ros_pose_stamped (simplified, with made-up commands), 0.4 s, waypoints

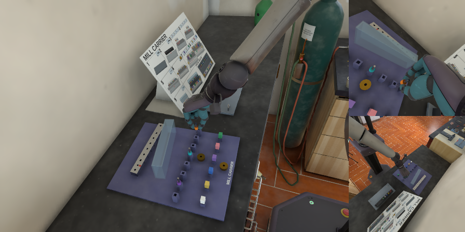R 575 74 90, 1 -1 -100, 100 9 1, 2, tips 15 34 124, 16 57 126, 6 44 67, -10 41 59, -21 39 53. Base. Camera 339 593 673, 38 -63 -68, -90 -41 -13
pose: {position: {x: 0.5748, y: 0.0738, z: 0.0900}, orientation: {x: 0.676, y: 0.737, z: 0.000, w: 0.004}}
gripper: {position: 0.0018}
thumb: {thumb_x: 0.0152, thumb_y: 0.0338, thumb_z: 0.1242}
index: {index_x: 0.0160, index_y: 0.0574, index_z: 0.1258}
middle: {middle_x: 0.0064, middle_y: 0.0438, middle_z: 0.0672}
ring: {ring_x: -0.0099, ring_y: 0.0407, ring_z: 0.0589}
little: {little_x: -0.0211, little_y: 0.0393, little_z: 0.0535}
base: {forward: 0.0000, left: 0.0000, turn_left: 0.000}

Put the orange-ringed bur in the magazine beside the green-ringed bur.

pose: {position: {x: 0.5560, y: -0.0307, z: 0.1285}, orientation: {x: 0.680, y: 0.733, z: 0.003, w: 0.001}}
gripper: {position: 0.0005}
thumb: {thumb_x: 0.0160, thumb_y: 0.0384, thumb_z: 0.1230}
index: {index_x: 0.0170, index_y: 0.0518, index_z: 0.1242}
middle: {middle_x: 0.0063, middle_y: 0.0437, middle_z: 0.0660}
ring: {ring_x: -0.0100, ring_y: 0.0413, ring_z: 0.0581}
little: {little_x: -0.0210, little_y: 0.0402, little_z: 0.0527}
base: {forward: -0.0002, left: -0.0001, turn_left: 0.000}
